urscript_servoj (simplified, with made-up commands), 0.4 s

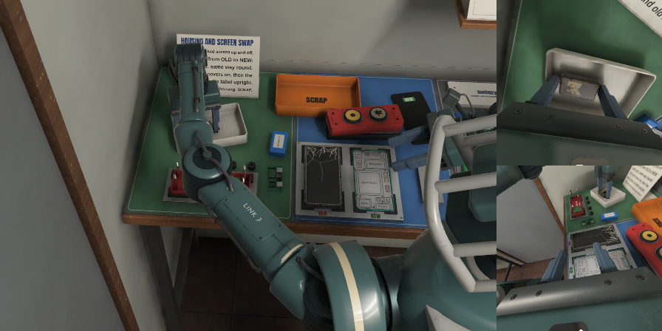R joints 126 48 -120 132 -69 14 -4, 365 4 148, 20 84 -51, 97 -23 -1, 52. L joints 93 33 -94 38 94 -91 7, 621 377 22, 0 0 -100, 5 -100 0, 75. Torso joints 287. Base. Camera -308 417 1010, 62 -11 -77, -17 -98 0
right: servoj([2.2060, 0.8307, -2.0932, 2.3091, -1.2092, 0.2427, -0.0635])
right: rq_move(133)
left: servoj([1.6307, 0.5777, -1.6437, 0.6590, 1.6345, -1.5843, 0.1297])
left: rq_move(81)
set_torso([0.287])
set_base([0.000, 0.000, 0.0000])

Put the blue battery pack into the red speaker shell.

left: servoj([1.6404, 0.5763, -1.6408, 0.6560, 1.6331, -1.5958, 0.1283])
